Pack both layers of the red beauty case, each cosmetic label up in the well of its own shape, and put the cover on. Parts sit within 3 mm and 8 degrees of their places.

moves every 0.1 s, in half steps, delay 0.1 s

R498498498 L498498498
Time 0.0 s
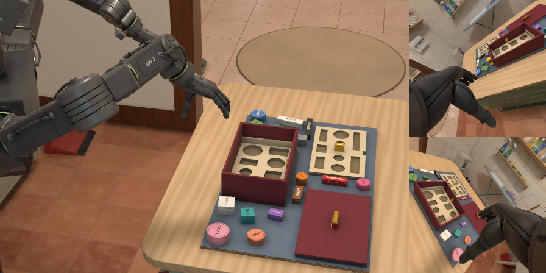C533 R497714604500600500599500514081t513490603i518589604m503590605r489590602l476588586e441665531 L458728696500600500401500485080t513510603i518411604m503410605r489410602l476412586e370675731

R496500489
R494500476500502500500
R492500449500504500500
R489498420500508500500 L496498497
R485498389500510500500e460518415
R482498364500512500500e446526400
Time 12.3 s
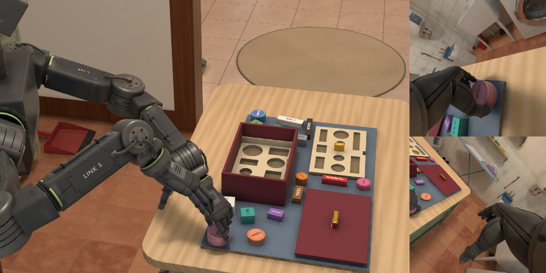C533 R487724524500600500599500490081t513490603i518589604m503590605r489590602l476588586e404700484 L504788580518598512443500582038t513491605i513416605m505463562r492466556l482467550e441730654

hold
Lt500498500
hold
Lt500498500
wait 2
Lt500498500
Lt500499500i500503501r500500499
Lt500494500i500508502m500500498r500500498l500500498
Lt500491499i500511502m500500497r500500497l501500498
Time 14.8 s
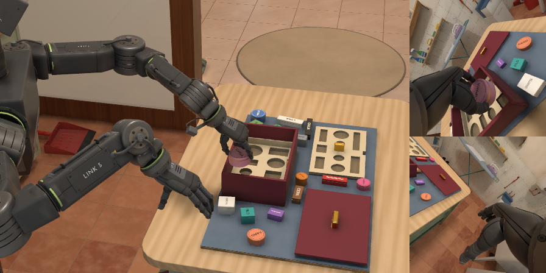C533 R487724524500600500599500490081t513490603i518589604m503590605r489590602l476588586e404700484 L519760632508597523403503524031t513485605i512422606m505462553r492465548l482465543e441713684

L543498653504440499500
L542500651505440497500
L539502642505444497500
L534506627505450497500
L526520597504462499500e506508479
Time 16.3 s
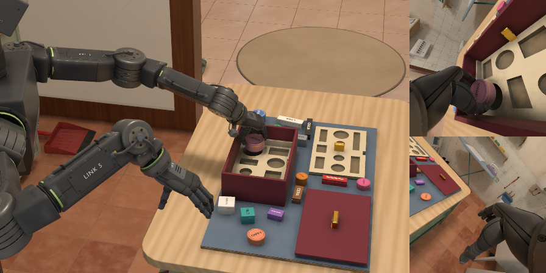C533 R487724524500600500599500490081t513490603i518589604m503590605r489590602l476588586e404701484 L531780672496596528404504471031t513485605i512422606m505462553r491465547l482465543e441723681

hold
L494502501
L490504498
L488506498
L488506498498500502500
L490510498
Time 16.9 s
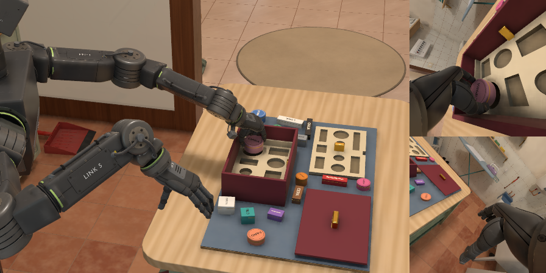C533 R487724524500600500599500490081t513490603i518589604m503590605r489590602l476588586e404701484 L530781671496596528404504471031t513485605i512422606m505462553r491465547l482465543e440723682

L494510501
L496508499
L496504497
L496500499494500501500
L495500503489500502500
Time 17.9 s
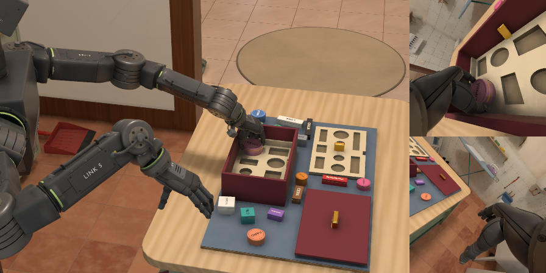C533 R487724524500600500599500490081t513490603i518589604m503590605r489590602l476588586e404701484 L529784671493598520404499471031t513485605i512421606m505462553r491465547l482465543e440725683

L496502501
hold
hold
Lt500492499i501506501r500499500
Lt500497500i500502501r500499500
Lt500501500i500499500r500501500
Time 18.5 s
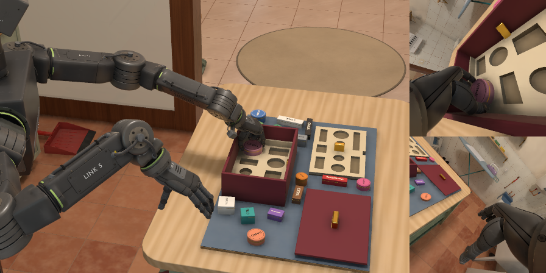C533 R487724524500600500599500490081t513490603i518589604m503590605r489590602l476588586e404701484 L529785671493598520404499471031t513485605i513420606m505462553r491464547l482465543e440725683

Lt500502500r500501500
Lt500502500i500499500
Lt500503500i500499500
Lt500503500i500499500
Lt500504500
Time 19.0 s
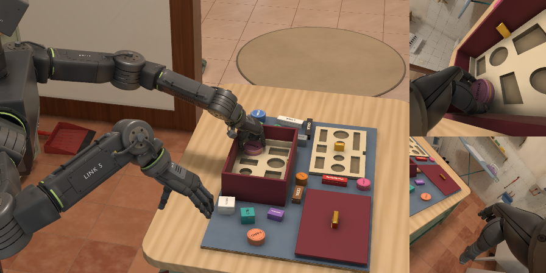C533 R487724524500600500599500490081t513490603i518589604m503590605r489590602l476588586e404701484 L529785671493598520404499471034t513487605i513418606m505462553r491465547l482465543e440725683

Lt499505500
hold
Li500501500
L496488501t499506499i500502500
L496474501i500503500
L496446501
L495424503t498506500i500502501e506458513
L494408501t497506500i500503500
L491406496i500504500
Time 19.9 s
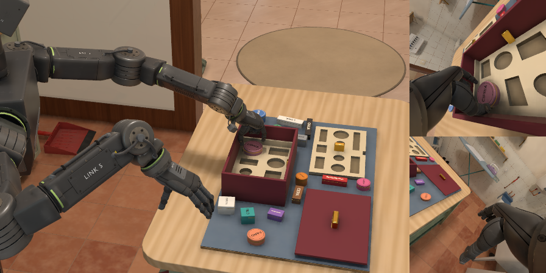C533 R487724524500600500599500490081t513490603i518589604m503590605r489590602l476588586e404701484 L530776671494598520404500471034t514489604i513421607m505462553r491465547l482465543e440719686

L486424477500504500500t498504500i500504499m500500501r500500501l500500501
L483446454500508498500t500505500i500500499m500501504r500501503
L473472421501514496500t501506500i500498499m500501506l500502504
L464488393501518494500m500501506r500501505l500501503
L456496373502522492500i500498500m500500505r500500504e508490479
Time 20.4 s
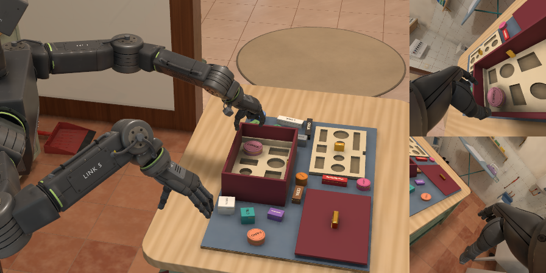C533 R487724524500600500599500490081t513490603i518589604m503590605r489590602l476588586e404701484 L526763662497598521403502476041t512497604i513424605m505463558r492466550l482466546e440715687

L452498362502524492500r500500503l501501503e510482469
L450498360500526490500i500499500m500500502r500500502e514484460
L450500360500526492500r500500502e514494452
L452502362500526492500l500500501e513500445
L453508366500524492500l500500501e512510439
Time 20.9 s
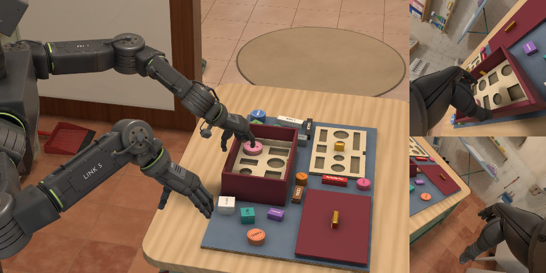C533 R487724524500600500599500490081t513490603i518589604m503590605r489590602l476588586e404700484 L517763632507597521401509494044t513499604i513422605m505464562r492466555l482468549e443712679

L458516382500520492500e510514439
L466532404499516494500e504522448
L475552438499512496500e501530462
L485566464
L492570486
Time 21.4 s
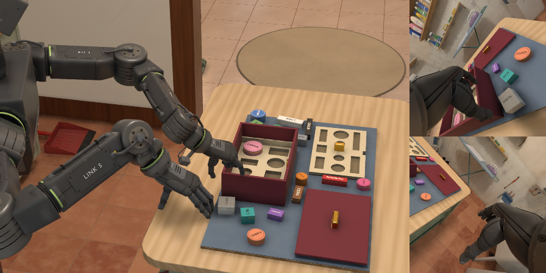C533 R487724524500600500599500490081t513490603i518589604m503590605r489590602l476588586e404700484 L510768611514597520401513507044t513499604i513422605m505464562r492466555l482468550e444715670

L496564497
L496548501
L498530502
L498514502
hold
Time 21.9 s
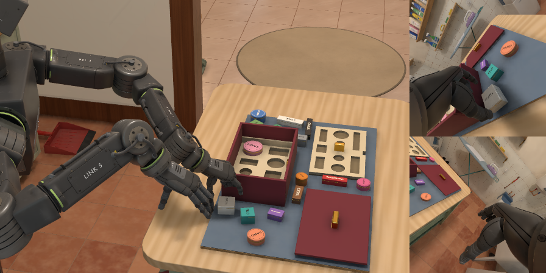C533 R487724524500600500599500490081t513490603i518589604m503590605r489590602l476588586e404700484 L510780609515597520401514508044t513499604i513422605m505464562r492466555l482468550e443723667

hold
hold
L498518502
L498534502500502500500
L498538502
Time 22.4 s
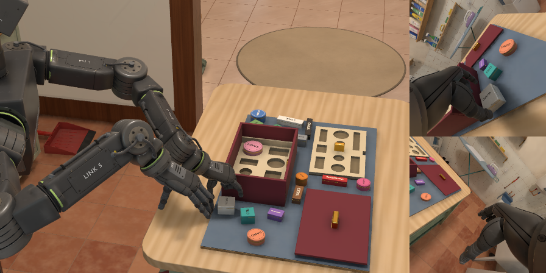C533 R487724524500600500599500490081t513490603i518589604m503590605r489590602l476588586e404700484 L510784609515597520401514508044t513499604i513422605m505464562r492466555l482468550e443725666

L498528502
L498516502
hold
hold
hold
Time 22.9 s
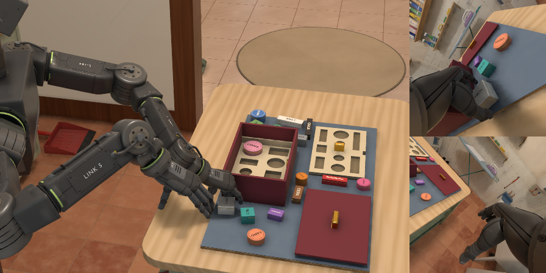C533 R487724524500600500599500490081t513490603i518589604m503590605r489590602l476588586e404700484 L510788609515597520401514509044t513499604i513422605m505464562r492466555l482468550e442727665

Lt500497500i500503500
Lt500495500i500505500
Lt500495500i500505500
Lt500495500i500505500
Lt500496500i500505500
Lt500496500i500505500
Lt500496500i500505500
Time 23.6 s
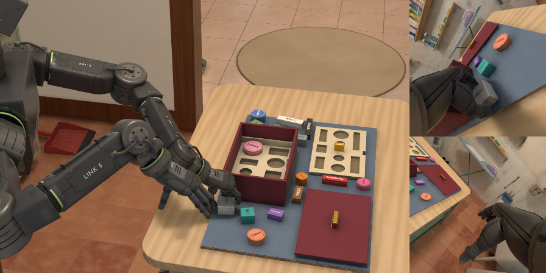C533 R487724524500600500599500490081t513490603i518589604m503590605r489590602l476588586e404700484 L510788609515597520401514509032t513492604i513430605m505464562r492466555l482468550e442727665

Lt500496500i500505500
Lt500496500i500505500
Lt500496500i500501500
Li500504500
Lt501492500i501508499m500500498r500500498l500499499
L498496502t500488499i501513498m500500497l501500498
L498486502r500500497l501500498
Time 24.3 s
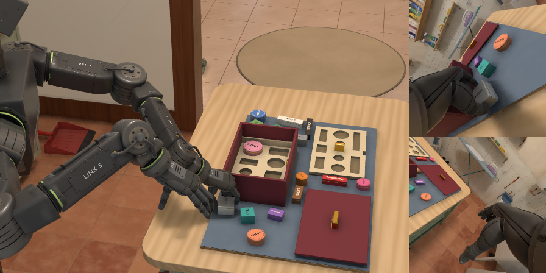C533 R487724524500600500599500490081t513490603i518589604m503590605r489590602l476588586e404700484 L510788609515597520401514509026t513488605i513435605m505464561r492466554l482467549e442727665

L498472502t500487498i501514498m500500497l501500498e504480503
L498446502t501487498r500500498l501500498e507466507
L497420504m500500497r500500498l500500498e508456514
L497400504r500500498l500500498e507448516
L499392504e505442515
